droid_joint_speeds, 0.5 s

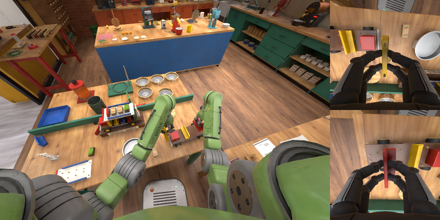R joints 14 -9 53 68 122 145 4, 487 -300 148, 0 0 -100, -25 97 0, 2, tips 18 -8 146, 18 10 146, -18 11 146, -18 -7 146. L joints -34 -8 60 66 105 165 63, 432 -38 203, -1 0 -100, -24 97 0, 5, tips 18 10 145, 18 -11 146, -18 -11 146, -18 10 146. Torso joints 840. Base. Camera 114 -7 838, 59 -6 -80, -9 -100 0

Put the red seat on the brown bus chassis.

[0.00, 0.08, -0.15, 0.00, 0.09, -0.11, 0.11, 1.00, 0.000, 0.000, 0.000, 0.000, 0.000, 0.000, 0.000, 0.000, 0.000, 0.000, 0.000, 0.000, 0.01, 0.03, -0.03, -0.01, 0.01, -0.01, 0.00, 1.00, 0.000, 0.000, 0.000, 0.000, 0.000, 0.000, 0.000, 0.000, 0.000, 0.000, 0.000, 0.000, 0.000, -0.002, 0.000, -0.001]
